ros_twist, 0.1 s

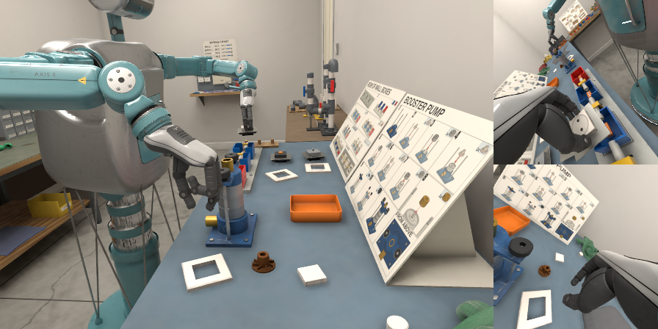R 422 -472 154, 0 1 -100, 97 -25 0, 10, tips 15 29 124, 16 64 125, 6 43 74. L 409 251 134, 0 0 -100, -17 99 0, 40, tips 15 -19 124, 21 -73 125, 4 -74 125. Base. Camera 580 -957 382, -14 94 -31, 99 13 -7

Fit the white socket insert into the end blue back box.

right_twist: {linear: {x: 0.000, y: 0.000, z: 0.000}, angular: {x: 0.00, y: 0.00, z: 0.00}}
right_gripper: {position: 0.010}
right_thumb: {thumb_x: 0.000, thumb_y: 0.000, thumb_z: 0.000}
right_index: {index_x: 0.000, index_y: 0.000, index_z: 0.000}
right_middle: {middle_x: 0.000, middle_y: 0.000, middle_z: 0.000}
left_twist: {linear: {x: -0.041, y: -0.028, z: -0.077}, angular: {x: 0.01, y: -0.02, z: -0.47}}
left_gripper: {position: 0.025}
left_thumb: {thumb_x: 0.000, thumb_y: 0.000, thumb_z: 0.000}
left_index: {index_x: 0.000, index_y: 0.000, index_z: 0.000}
left_middle: {middle_x: 0.000, middle_y: 0.000, middle_z: 0.000}
cmd_vel: {linear: {x: 0.000, y: 0.000}, angular: {z: 0.00}}
